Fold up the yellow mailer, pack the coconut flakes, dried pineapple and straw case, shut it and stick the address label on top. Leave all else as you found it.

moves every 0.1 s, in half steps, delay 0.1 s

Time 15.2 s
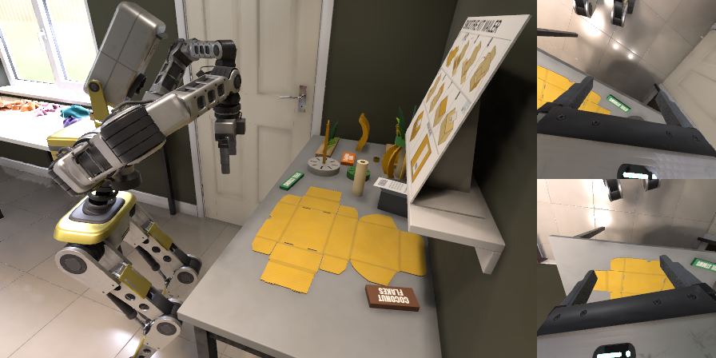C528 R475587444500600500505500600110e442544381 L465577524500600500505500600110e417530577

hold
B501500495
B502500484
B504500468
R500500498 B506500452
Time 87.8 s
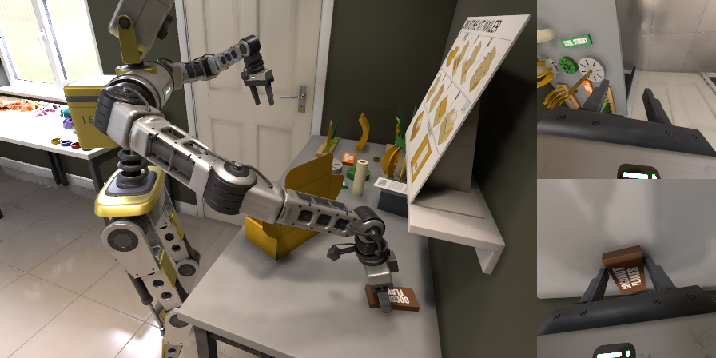C528 R570643380534594497509499600066e483568379 L498573551526596510423515562059e436547593

hold
R500500502500500500497
hold
R500500500500500500497
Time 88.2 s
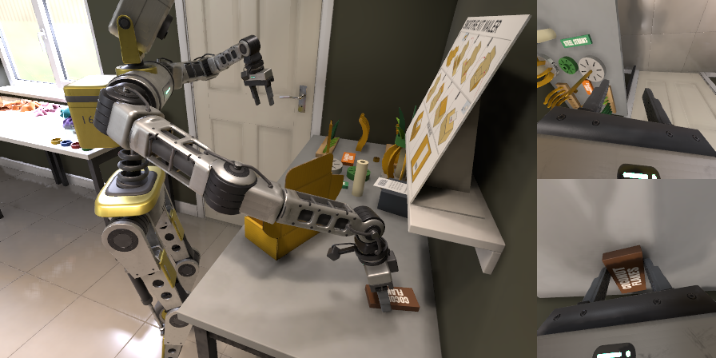C528 R570643381534594497509500600060e483568379 L498573551526596510423515562059e436547593

hold
R500500500500500500497
hold
R500500500500500500497
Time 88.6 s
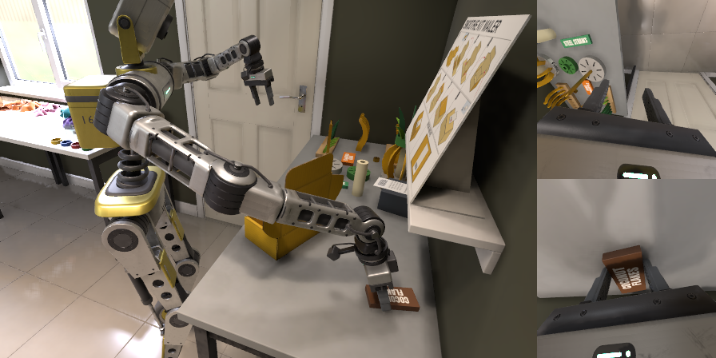C528 R570643380534594497509500600055e483568379 L498573551526596510423515562059e436547593

R500500500
R500500500500500500497
R500500500500500500497
R500500500500500500497
R500500500500500500497
R500500500500500500497
R498494500500500500497
R486460502500500500497e486472461
R473424504500500500497e474452437
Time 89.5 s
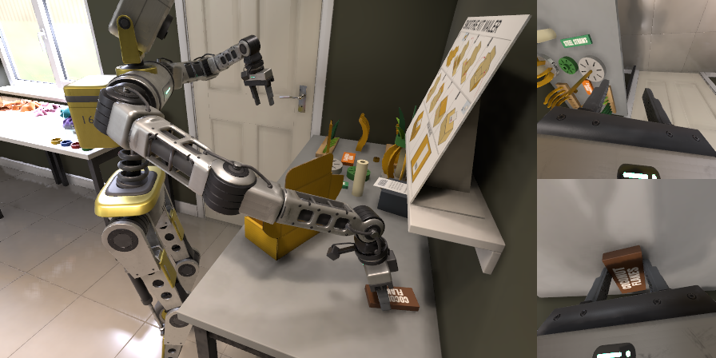C528 R569642381534594497509500600055e483568378 L498573551526596510423515562059e436547593

R460402508500496500497e463446429
R455396515500490500497e458450434
R450394518502486500497e459454442
R448392520502484500497e458456450
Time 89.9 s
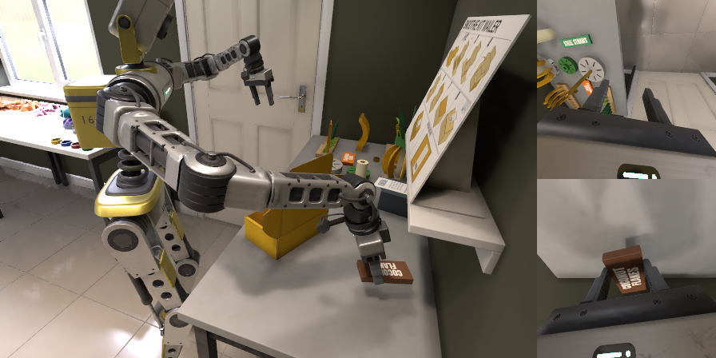C528 R561621383535594498505500600055e475558364 L498573551526596510423515562059e436547593

R448388522500484500497
R445390523500484502497
R447390524500484502497
R447390524500482500497
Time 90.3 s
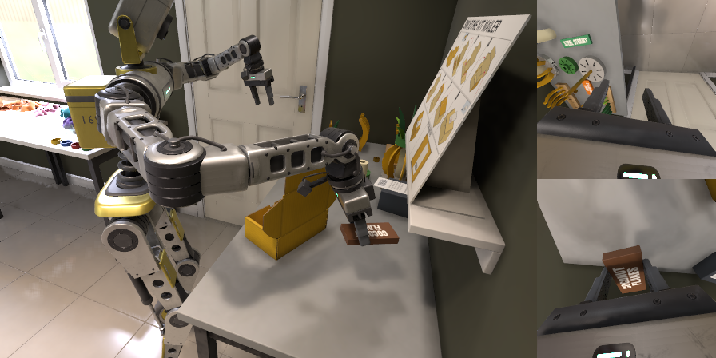C528 R548595388534594502492500600055e465548354 L498573551526596510423515562059e436547593

R445392525502482500497
R444398529502484502500
R441414537500484502497
R435432548500482500497
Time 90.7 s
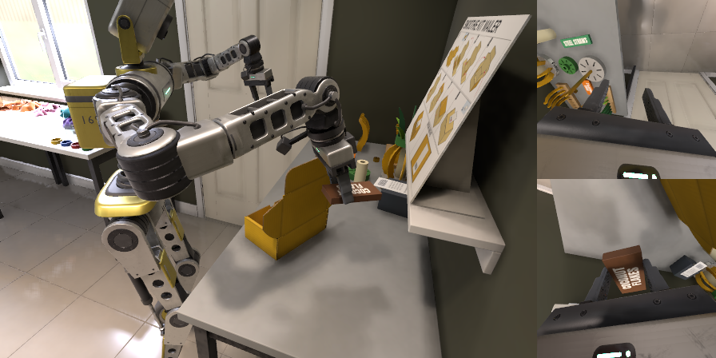C528 R536575394534594507480500598055e461543351 L498573551526596510423515562059e436547593

R429452563500482500497e489484494
R425470575500484502497e498484500
R421486584500484502497e504488503
R418496590502482500497
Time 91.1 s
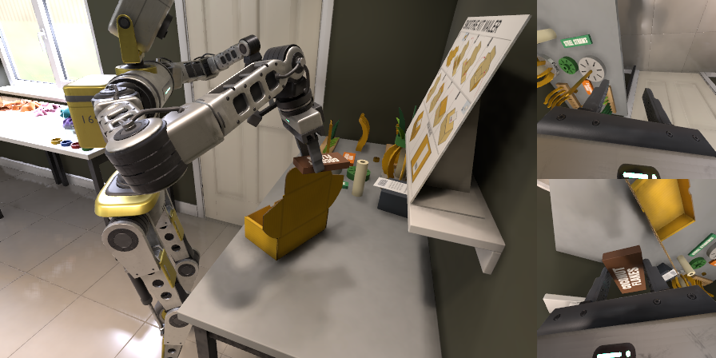C528 R523568407533594510469501595055e459540350 L498573551526596510423515562059e436547593

R418502592502482500497
R422506588500482500497
R436520579500484502497
R454538567502484502497
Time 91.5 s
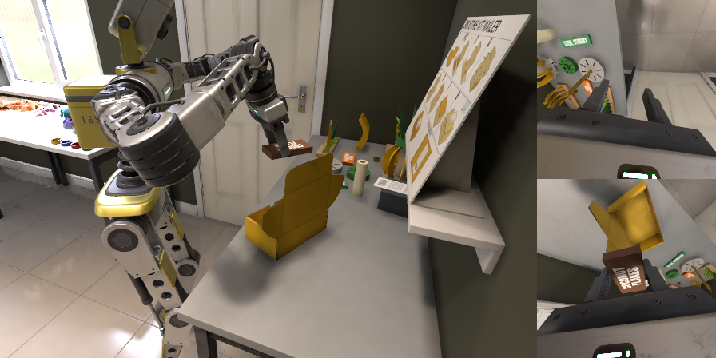C528 R506569425532594514457501590055e463539353 L498573551526596510423515562059e436547593

R477560553502484502497
R496580538500482500500
R514598525500482500500e508530503
R524610516502484500500
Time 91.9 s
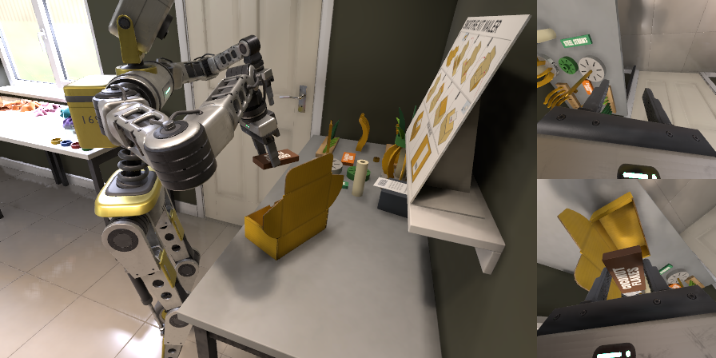C528 R502583435529594518447500585055e469543357 L498573551526596510423515562059e436547593

R530614513502484500500
R533618512500484498500
R533618512500484498500
R531608511500484498500
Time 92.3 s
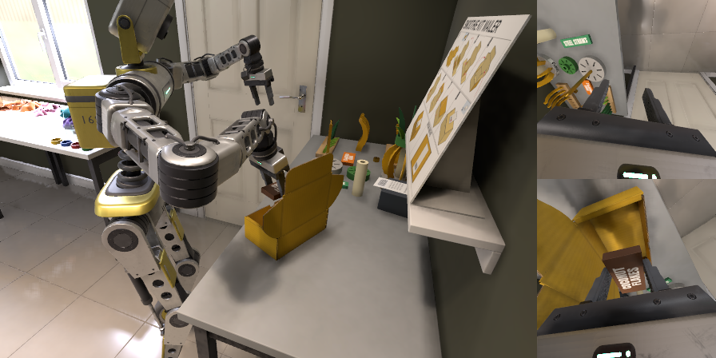C528 R508608438526594522437500578055e470551358 L498573551526596510423515562059e436547593

R519568505
R508524501
R502500498500500500500
hold
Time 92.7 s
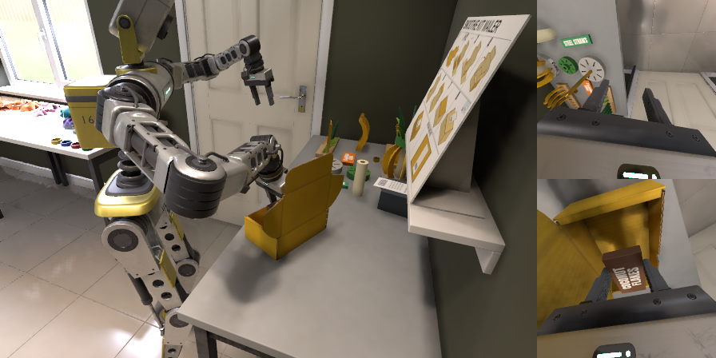C528 R512619440525594523432500574055e471558360 L498573551526596510423515562059e436547593

R502500498500500500497
R502506500500500500497
R500538500500500500497
R500574502500500500497e504524511
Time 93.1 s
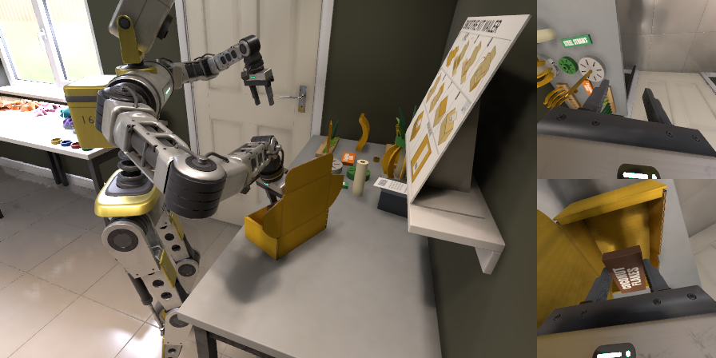C528 R512623440525594523432500574055e471559361 L498573551526596510423515562059e436547593

R500594500500500500497
R500590500500500500497
R498564500500500500497
R500532500500500500497
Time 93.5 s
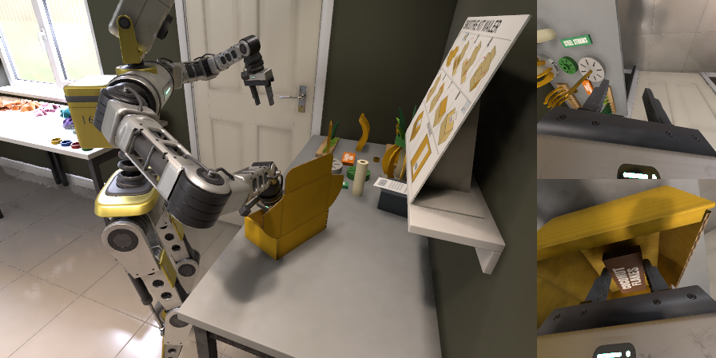C528 R512640440525594523432500574055e472566364 L498573551526596510423515562059e436547593

R500512500500500500497
R500504500500500500515
hold
hold
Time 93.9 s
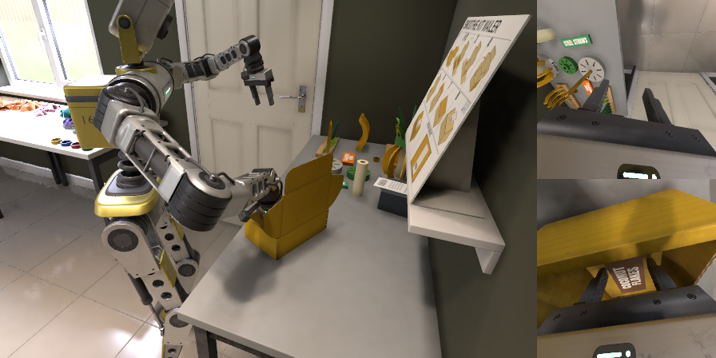C528 R512642440525594523432500574070e472567364 L498573551526596510423515562059e436547593

hold
hold
R500500498
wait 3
R500458500
R500414500
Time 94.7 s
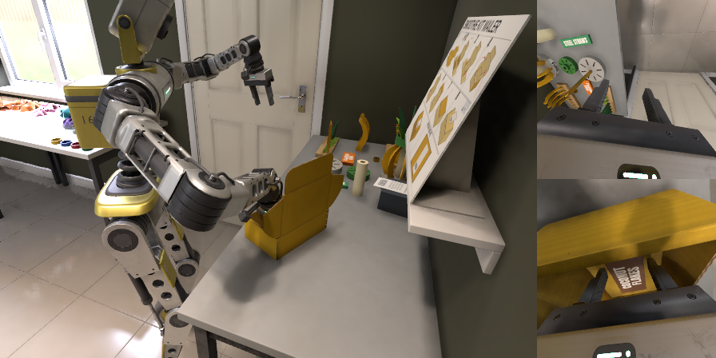C528 R512641440525594523432499574070e472566364 L498573551526596510423515562059e436547593

R500394502
R498398502498504500492e505456493
R491394505498518502500e509456495
R487390506499532504491e513458504
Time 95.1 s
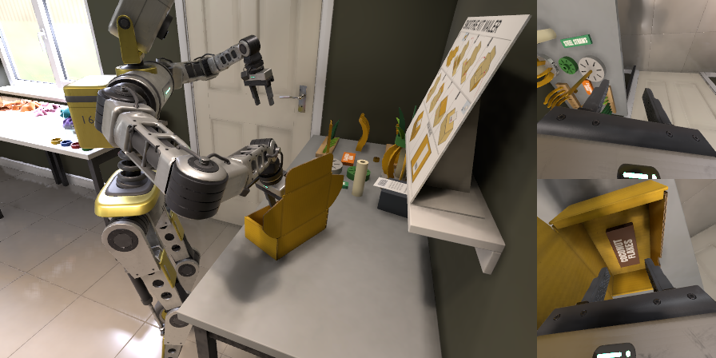C528 R511616440526594521437500577062e472556361 L498573551526596510423515562059e436547593

R482388509499540504500
R482388509497542504491
R480388509497542504500
R480388509499540504492
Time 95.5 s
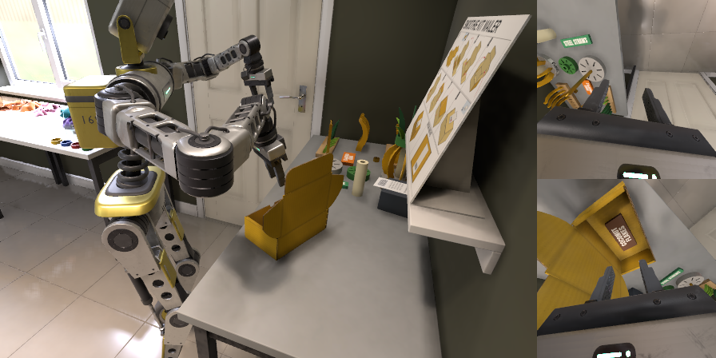C528 R508595441529595513459500591044e476550363 L498573551526596510423515562059e437547593

R480388509499540504500e528442537
R482396509499538504500e524438537
R489434506499524504500
hold
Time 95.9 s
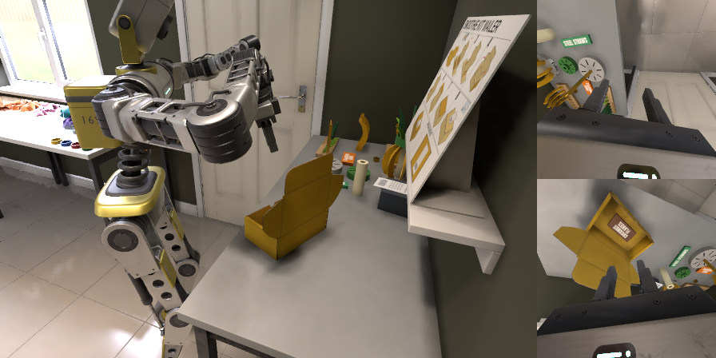C528 R504572443529596505486500599036e481538370 L498573551526596510423515562059e437547593

hold
R500502500500500500500
hold
hold
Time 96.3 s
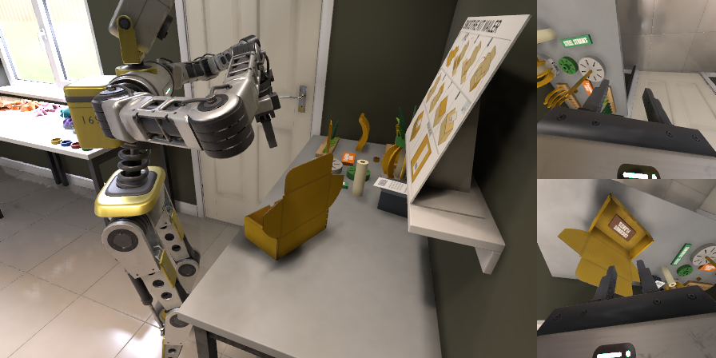C528 R503571443528596504487500599036e482536371 L498573551526596510423515562059e437547593

hold
B500500505
B500500513
B500500522
B500500531
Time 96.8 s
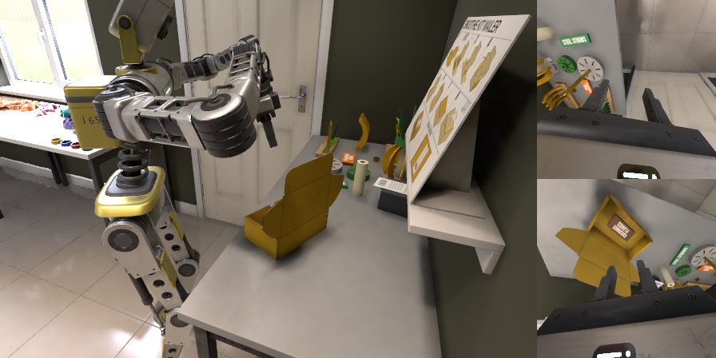C528 R504572446528596505485500599036e485536374 L496573554526596510421515560059e432547594

B500500541
R502500502 L498500502 B500500549
B500500556
R500500502 B500500563
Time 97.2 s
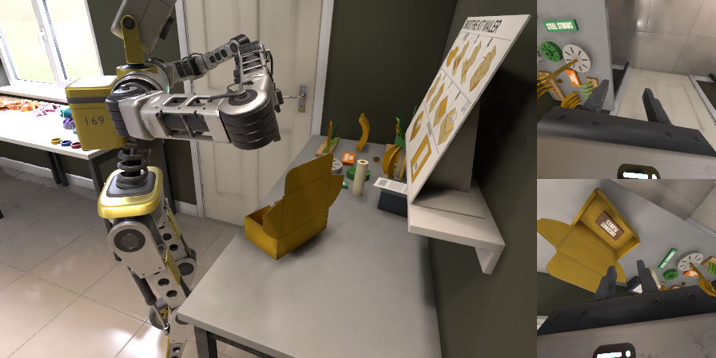C528 R506572457528596508474500597036e494536383 L486573563525596513415515551059e420547597

B500500569
B500500574
L500500502 B500500577
B500500580
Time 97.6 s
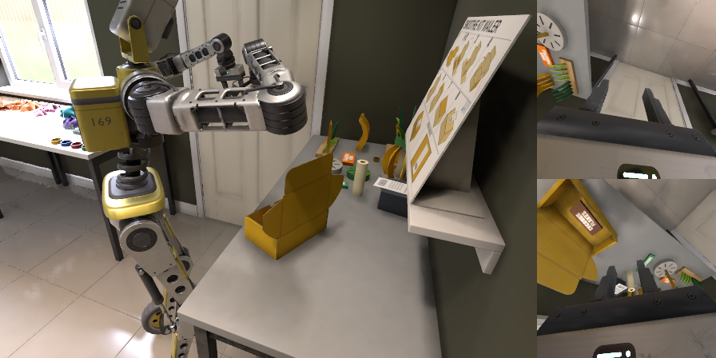C528 R506572478525596513455500590036e509536403 L466573578522596518407515533059e393547598

B500500582
B500500583
B500500583
B500500581
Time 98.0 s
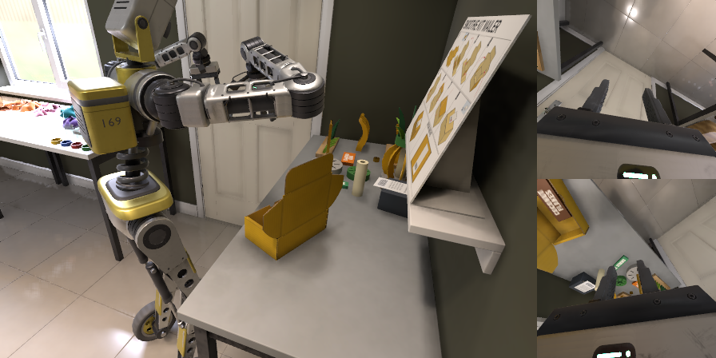C528 R499572506521596519433500574036e524536438 L433573591516596523401515507059e355547589

B500500578
R500500500 B500500575
B500500570
B500500564
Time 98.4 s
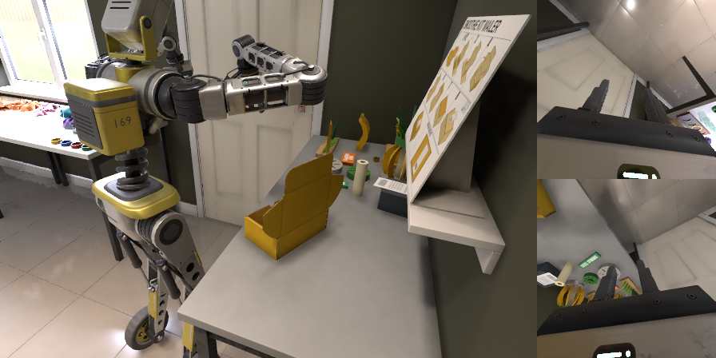C528 R490572525517596523419500559036e527536460 L408573595511596526402515486059e334547579

B500500557
B500500551
B500500543
L502500498 B500500534
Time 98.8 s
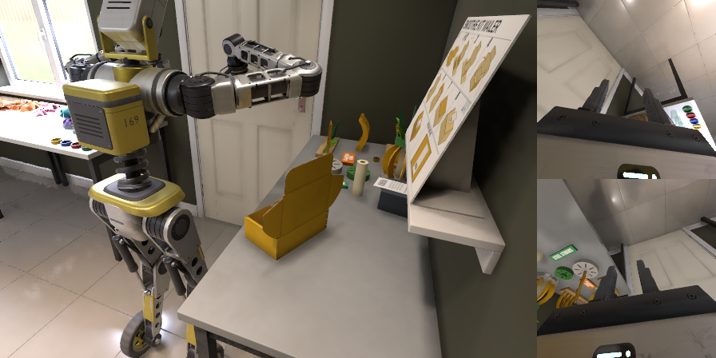C528 R477572540512596526409500542036e526536486 L383573594506596527407515468059e313547563

B500500524
R502500498 L502500500 B500500515
L502500500 B501500507
L502500500 B508500501
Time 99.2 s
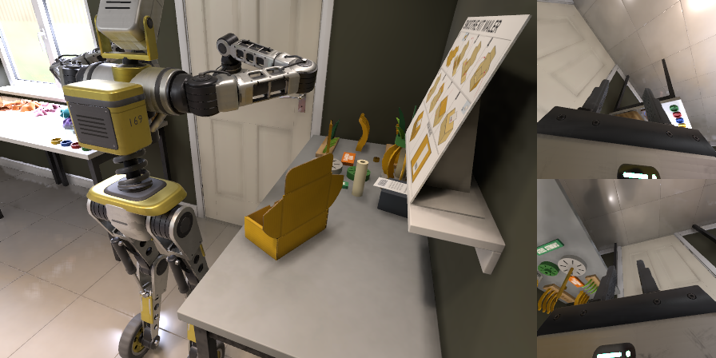C528 R473572545510596527407500536036e525536492 L375573592504596528409515462059e309547558

B520500499
B534500499
B547500500
R502502502 B556500499
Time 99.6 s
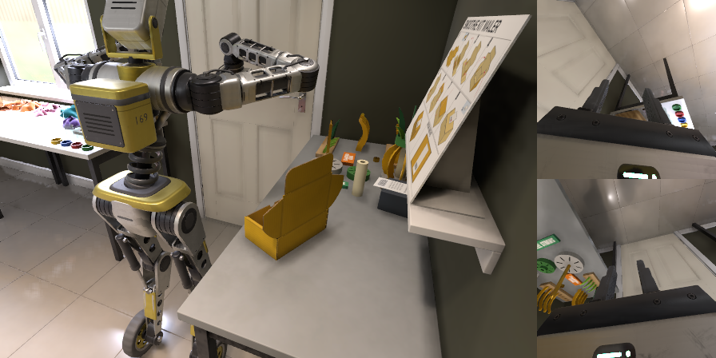C528 R476571554510596527407500537036e530536503 L379573601504596528409515462059e314547571

B561500499
B561500499
B558500500
B550500500
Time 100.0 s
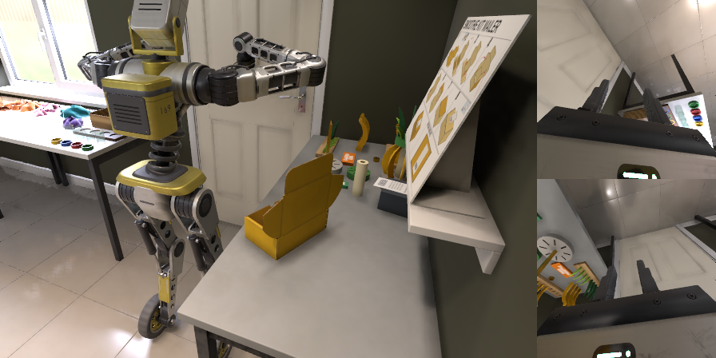C528 R485572575510596527407500537036e537536521 L388573623504596528409515462059e321547589

B540500499
B527500499
B513500500
B502500498
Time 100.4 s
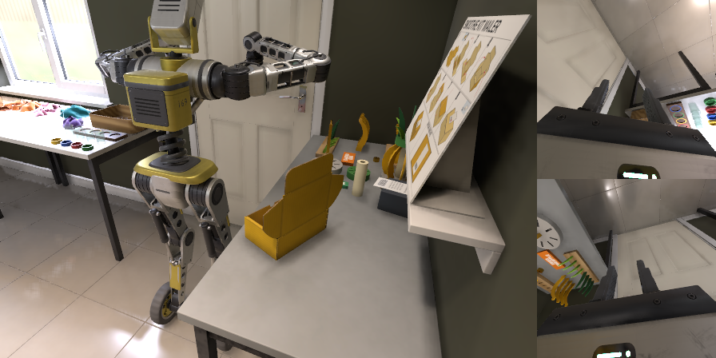C528 R492572592510596526407500537036e544536538 L395574640504596527409515462059e328547606

B498500493
B499500486
B500500480
B500500474
